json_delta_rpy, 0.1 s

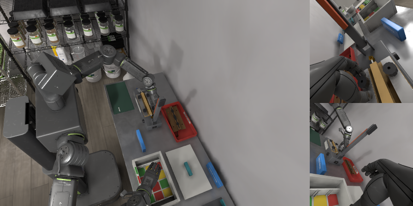R 365 -339 1042, 31 33 -89, 61 65 45, 81, tips 13 -11 103, 18 89 104, 3 89 105, -11 90 102, -24 88 86. L 550 92 933, 0 3 -100, -22 97 3, 31, tips 13 -17 104, 20 -62 105, 5 -62 105, -8 -34 51, -18 -34 46. Base. Camera 232 -575 1978, 26 54 -80, 93 -35 7

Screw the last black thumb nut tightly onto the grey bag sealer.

{"left": {"position": {"x": 0.0, "y": -0.6, "z": -0.2}, "rotation": {"roll": 0.0, "pitch": 0.0, "yaw": 6.2}, "ring": {"ring_x": 0.5, "ring_y": 1.0, "ring_z": 0.8}, "little": {"little_x": -0.4, "little_y": -0.1, "little_z": 1.1}}}
